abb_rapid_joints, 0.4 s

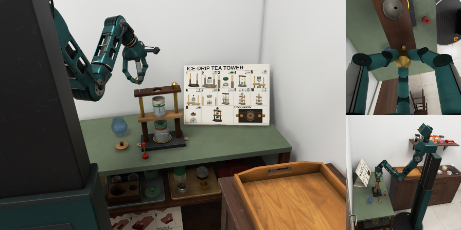R joints 25 20 110 -12 -91 -166, 469 -208 321, 0 0 -100, -73 69 0, 19, tips 0 -18 152, 15 9 152, -15 9 152. Torso joints 824. Base. Camera -653 -285 743, 88 -4 -47, -9 -99 -7
MoveAbsJ [25.2,20.0,110.2,-11.6,-91.5,-166.3], vmax, fine, tool0;
g_MoveTo 19.1;
Set_thumb [0.0,-17.9,151.6];
Set_index [15.5,8.9,151.7];
Set_middle [-15.3,8.9,152.1];
Set_torso [824.2];
Set_base [0.0,0.0,0.0];

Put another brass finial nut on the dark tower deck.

MoveAbsJ [25.8,18.4,107.9,-10.8,-87.7,-165.7], vmax, fine, tool0;
g_MoveTo 4.2;
Set_thumb [0.0,-3.7,144.7];
Set_index [-3.0,-2.0,140.8];
Set_middle [3.9,-1.7,140.8];
